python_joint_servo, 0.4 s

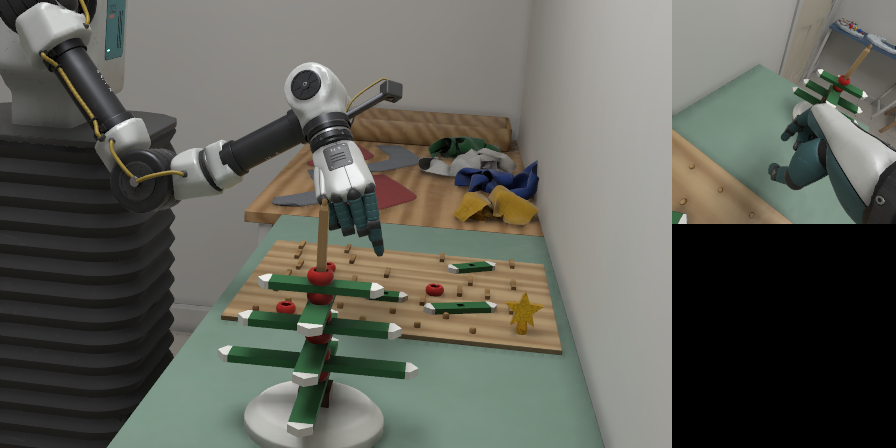R joints 37 11 87 -21 -92 75, 595 -395 158, 34 7 -94, 21 -98 0, 23, tips 15 21 124, 15 73 126, 6 44 74, -10 41 66, -21 39 60. Torso joints 304. Base. Camera 692 -1597 513, -12 96 -27, 99 14 5
arm.servo_j([0.651, 0.200, 1.524, -0.360, -1.600, 1.302])
arm.gripper.move(0.023)
arm.move_thumb(0.015, 0.021, 0.124)
arm.move_index(0.015, 0.073, 0.126)
arm.move_middle(0.006, 0.044, 0.074)
arm.move_ring(-0.010, 0.041, 0.066)
arm.move_little(-0.021, 0.039, 0.060)
torso.move(0.304)
base.move(0.000, 0.000, 0.000)

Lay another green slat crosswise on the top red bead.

arm.servo_j([0.775, 0.017, 1.211, -0.516, -1.398, 1.354])
arm.move_thumb(0.015, 0.020, 0.124)
